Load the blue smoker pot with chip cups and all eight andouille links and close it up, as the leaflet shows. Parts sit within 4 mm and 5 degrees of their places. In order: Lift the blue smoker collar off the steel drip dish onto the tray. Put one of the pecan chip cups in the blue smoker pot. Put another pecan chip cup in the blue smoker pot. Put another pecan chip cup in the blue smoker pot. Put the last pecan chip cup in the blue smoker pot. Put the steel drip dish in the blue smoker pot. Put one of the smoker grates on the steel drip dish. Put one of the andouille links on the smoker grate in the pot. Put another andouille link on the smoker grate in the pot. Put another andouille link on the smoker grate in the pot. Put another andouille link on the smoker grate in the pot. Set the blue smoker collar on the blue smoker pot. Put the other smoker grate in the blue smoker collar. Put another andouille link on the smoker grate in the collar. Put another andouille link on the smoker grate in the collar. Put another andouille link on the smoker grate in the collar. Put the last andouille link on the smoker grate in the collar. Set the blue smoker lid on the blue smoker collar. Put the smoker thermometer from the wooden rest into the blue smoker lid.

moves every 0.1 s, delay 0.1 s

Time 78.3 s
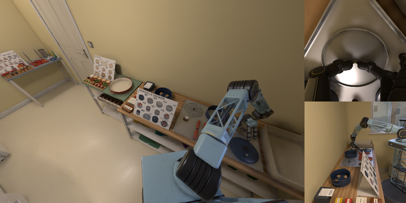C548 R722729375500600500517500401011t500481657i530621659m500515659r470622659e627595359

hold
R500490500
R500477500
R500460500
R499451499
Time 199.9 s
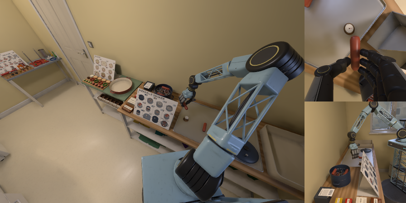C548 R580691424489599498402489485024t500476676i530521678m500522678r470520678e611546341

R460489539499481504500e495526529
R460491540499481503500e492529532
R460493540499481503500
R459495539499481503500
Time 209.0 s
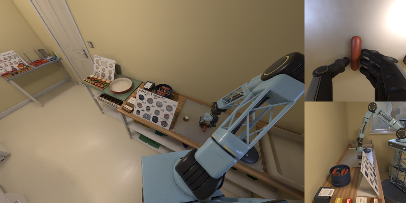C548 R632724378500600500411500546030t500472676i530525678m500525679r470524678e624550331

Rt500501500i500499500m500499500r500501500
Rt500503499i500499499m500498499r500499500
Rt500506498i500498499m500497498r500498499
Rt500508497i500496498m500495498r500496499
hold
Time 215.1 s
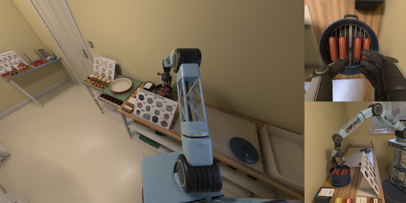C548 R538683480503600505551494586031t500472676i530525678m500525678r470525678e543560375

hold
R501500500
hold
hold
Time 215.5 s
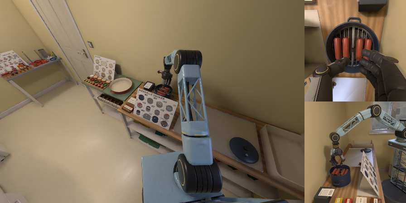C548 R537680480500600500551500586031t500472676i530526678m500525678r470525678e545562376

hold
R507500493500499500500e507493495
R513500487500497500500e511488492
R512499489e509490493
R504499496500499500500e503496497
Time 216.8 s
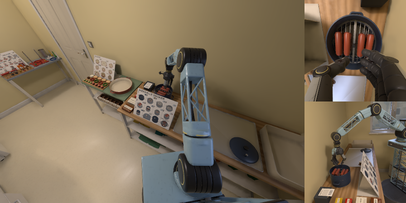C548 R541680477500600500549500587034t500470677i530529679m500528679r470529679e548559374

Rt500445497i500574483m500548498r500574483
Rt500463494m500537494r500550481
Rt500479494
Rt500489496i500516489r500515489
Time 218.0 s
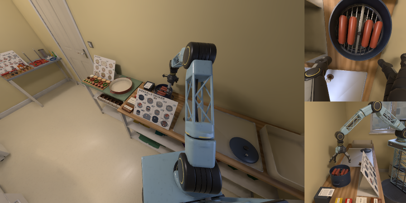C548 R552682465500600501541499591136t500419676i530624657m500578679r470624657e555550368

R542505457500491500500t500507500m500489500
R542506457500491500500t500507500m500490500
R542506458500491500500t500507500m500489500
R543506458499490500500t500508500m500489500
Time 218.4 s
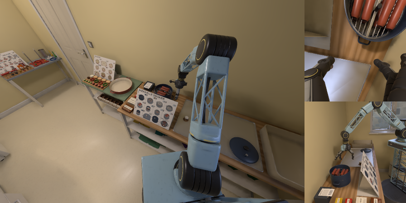C548 R569685448500600502529498596115t500427676i530624657m500565678r470624657e565541359

R542506458499490500500t500508500m500488500
R542507458500491500500t500508500m500488500
R542506458500491500500t500509500m500488500e529489477
R542506458500491500500t500509500m500489500e530491477
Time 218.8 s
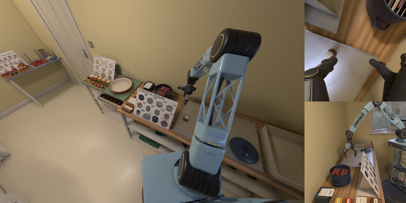C548 R587687431500600502515498599093t500435676i530624657m500551678r470624657e575535350

R542506458500491500500t500509500m500489500
R542506458500491500500t500509500m500495500
R542506458500491500500t500509500m500495500
R542506458500491500500t500510500
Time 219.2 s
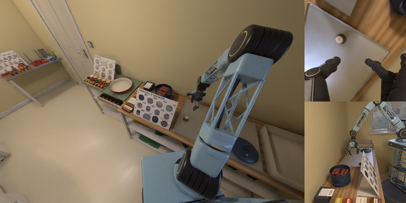C548 R604690414500600503502497600071t500445676i530624657m500539678r470624657e587532340

R542506458500491500500t500511500
R542506458500491500500t500507500m500499500
R542506458500491500500t500506499i500498502m500490498r500498502
R542506458500490500500t500501500i500501500m500499500r500500501
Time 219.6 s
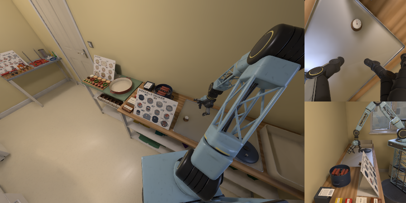C548 R621692397500600503489497599058t500456676i530624657m500537678r470624657e599530330

R542506458500491500500t500504500m500502501
R542507458500491500500m500505501
R542507458500491500500
R542506458500491500500
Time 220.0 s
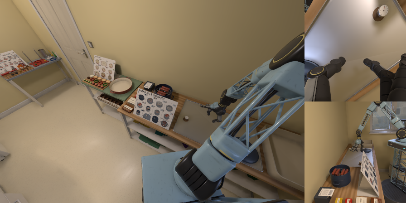C548 R636695382499600504477496597053t500459676i530625656m500535678r470625657e610531319

R542506458500491500500
R542506459500491500500
R543506458500491500500
R542506458500490500500
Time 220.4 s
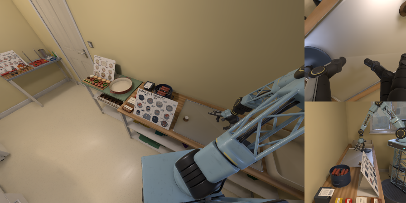C548 R653697365498600504464496593053t500461676i530625656m500537678r470624657e621533307

R541506458500490500500e526511462
R542506458501491500500e525512462
R542507458501491500500e523513463
R542506458500491500500
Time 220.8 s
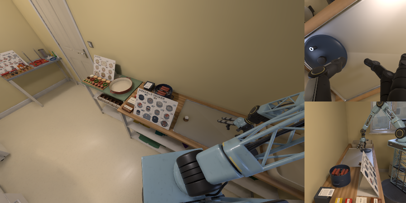C548 R673700346497600504450495586053t500461676i530625656m500537678r470624657e632537292

R541506459500491500500
R541506460500492500500
R534506466500493500500
R526504474500494500500
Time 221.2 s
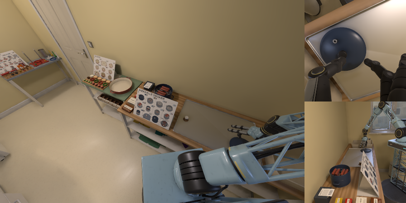C548 R690703329496600504439495579053t500461676i530625656m500537678r470624657e640543278

R514502486
R506500494500499499500
hold
hold
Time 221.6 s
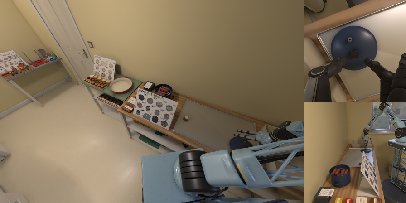C548 R697704322496600504435494576053t500461676i530625656m500537678r470624657e643546272

R499512500
R498525500
R498533501
R499530501
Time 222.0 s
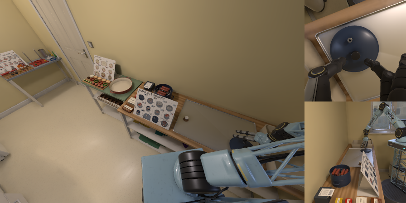C548 R697708322496600504435495576053t500461676i530625656m500537678r470624657e645549273

R499523500
R500515500
R500507500
hold
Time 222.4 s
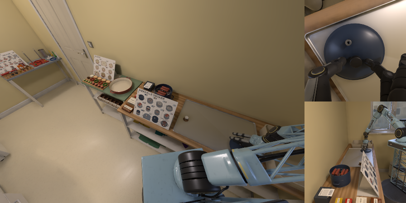C548 R697718322496600504435495576053t500461676i530625656m500537678r470624657e649555276

hold
hold
R500501500t500504500m500496500
Rt500507500m500493500
Rt500511500m500490500
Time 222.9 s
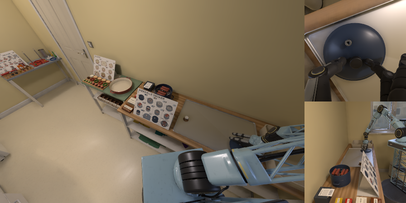C548 R697719322497600504435495576052t500461676i530625656m500536678r470624657e650555276

Rt500512500m500489500
Rt500513500
Rt500512500m500501500
Rt500503498i500499501m500492497
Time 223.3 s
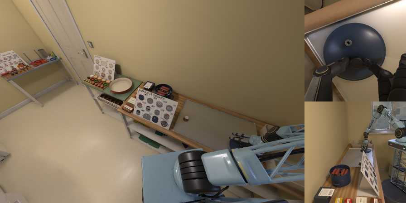C548 R697719322497600504435495576032t500473676i530625656m500528679r470624657e650555276

R499502500t500509496i500496504m500478492r500497503
Rt500515493i500492507m500465486r500493506
R500499500t500518492i500491507m500465485r500492506
R500490500t500519493i500492506m500466486r500492506
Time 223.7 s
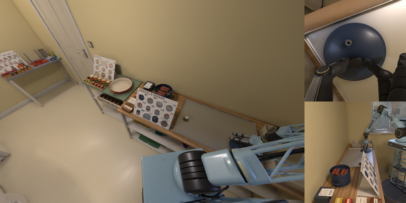C548 R697719322497600503435495576029t500475675i530622660m500527678r470622660e650555276

R500478500i500492506r500492506
R498464502i500492505r500492505
R494456506t500520492i500492505r500492505
R485459515i500492505r500492505
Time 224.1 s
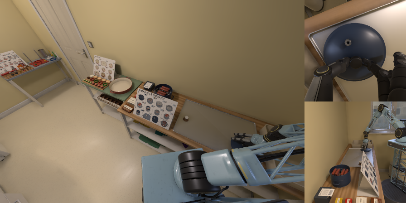C548 R696714322497600504435495576029t500474676i530613667m500526678r470613667e646550275

R475467525i500492505r500492505
R466476534i500492504r500492505
R462482539
R459488541e485488523
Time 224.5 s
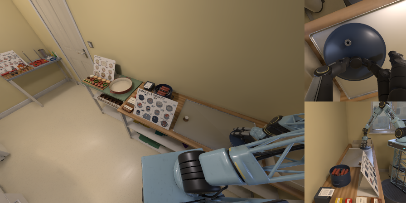C548 R687699331497600504435495576029t500474676i530601674m500526678r470601674e637540278

R459490541i500496502e486490524
R459492541
R459491542
R458491542
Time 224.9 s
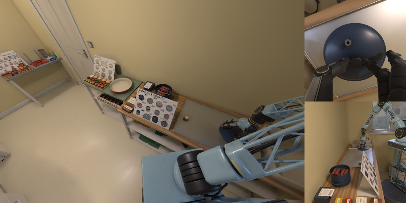C548 R671696348497600504435495576029t500474676i530596676m500526678r470599675e630535289

R459492541
R459492541
R459491541
R458491541
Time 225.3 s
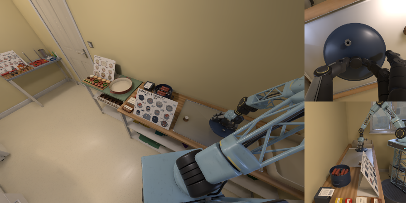C548 R654694365497600504435495576029t500474676i530595676m500526678r470599675e623533301

R459492541500501501500
R459492541
R459491541
R459491541
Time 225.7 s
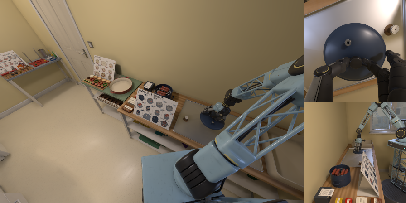C548 R637692382496600504436495577029t500474676i530595676m500526678r470599675e616531312

R459491542501500500500
R460492542
R459492541
R459491541
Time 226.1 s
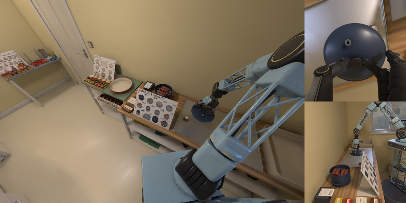C548 R621689398496600504436495577029t500474676i530595676m500526678r470599675e607531323

R459491541e482506525
R459492541e483507525
R459492540e482508525
R459492541e481508525
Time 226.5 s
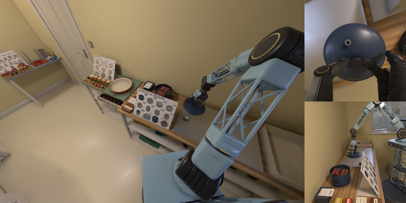C548 R604687415496600504436495577029t500474676i530595676m500526678r470599675e600533334

R459491541e480510525
R459492541501501500500e480511525
R459491541e480512525
R459491541e480513526
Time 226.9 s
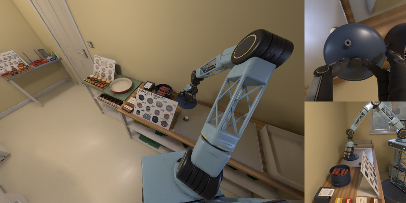C548 R589684430496600504436495577029t500474676i530595676m500526678r470599675e592537344

R459491541e480514526
R459492541e479516526
R459491541e478517526
R460491540e478519526
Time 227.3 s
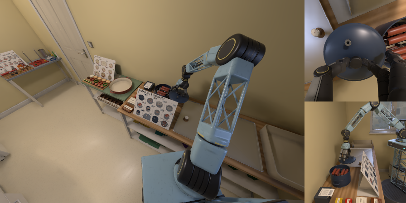C548 R570682449496600504437495577029t500474676i530595676m500526678r470599675e583543355

R461491539e478519525
R467493533e481517521
R474494526e484514517
R486495513e491508510
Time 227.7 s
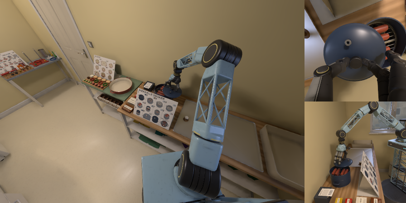C548 R555679465496600504437495577029t500474676i530595676m500526678r470599675e575551364

R495496504e498502503
R501497499
hold
R501497500500500500500
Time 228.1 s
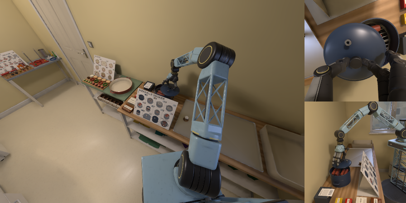C548 R551679468496600504437494577029t500474676i530595676m500526678r470599675e573553367

hold
hold
R487497507500501500500
R474498515499502500500
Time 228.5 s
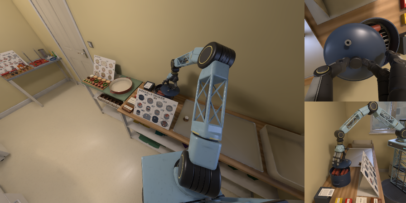C548 R551679468496600504437494577029t500474676i530595676m500526678r470599675e573553367

R462500522499503500500
R463504522499503499500
R472508516
R483512509500501500500
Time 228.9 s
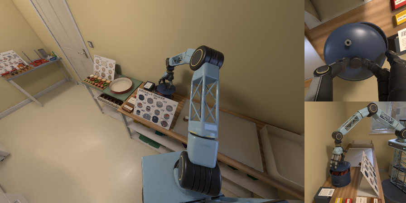C548 R539680476497600503440496580029t500474676i530595677m500526678r470599675e564560373

R494511503
R499508500
R501506499
R500505499
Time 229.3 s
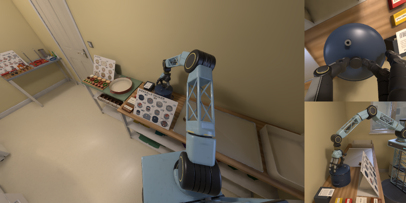C548 R534685478497600502440496580029t500474675i530595677m500526678r470599675e561565376

R501504500
hold
hold
hold
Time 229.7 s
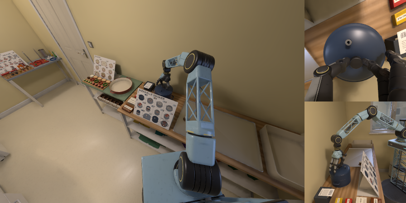C548 R534686479498600502440497580029t500475675i530595677m500526678r470599675e561565377

R500492500
R502482499
R507477496
R515479490
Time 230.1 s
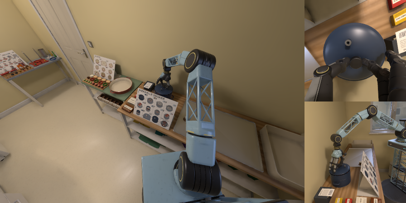C548 R535683478497600502440496580029t500475675i530595677m500526678r470599675e561564376

R526488484
R534493480
R536496479
R529496483
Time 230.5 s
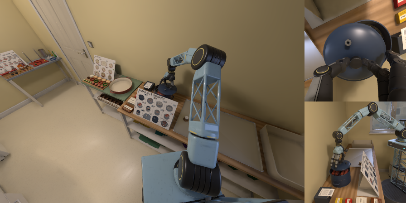C548 R544679473497600503440496580029t500475675i530595677m500526678r470599675e567557370

R516497490e513495493
R506497496e507499497
hold
hold
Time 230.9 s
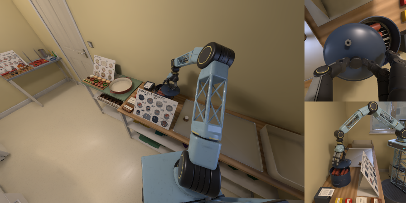C548 R552679468497600503440496580029t500475675i530595677m500526678r470599675e572553367

R487497508
R474497516501500500500
R461500522
R461504521
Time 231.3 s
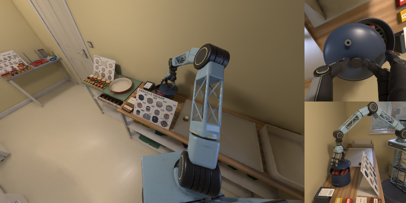C548 R545679473497600503440495580029t500475675i530595677m500526678r470599675e569555369

R471509516501499501500
R483512511
R493512504
R498508501
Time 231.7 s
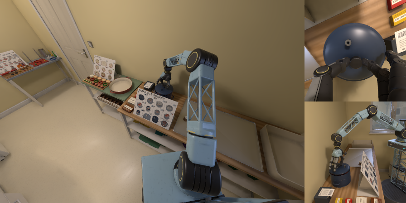C548 R535684479496600504440495580029t500475675i530595677m500526678r470599675e562563375

R500507499
R501506499
hold
hold
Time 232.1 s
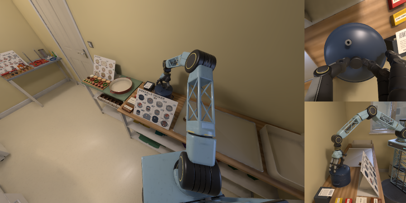C548 R534686479496600504440494580028t500475675i530595677m500526678r470599675e562564377

R500493499
R502482499
R507477496
R516479491
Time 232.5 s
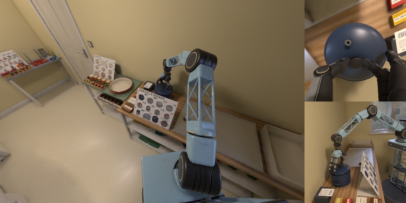C548 R535682478496600504440495580028t500475675i530595677m500526678r470599675e562563375

R526488484
R534493480
R535496479
R529496483
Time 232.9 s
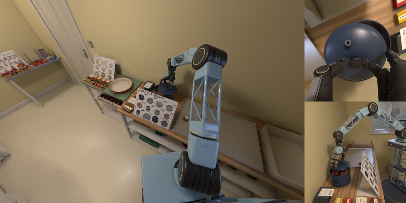C548 R544679473496600504440494580028t500475675i530595677m500525678r470599675e568556370

R516498490
R506497496
hold
hold
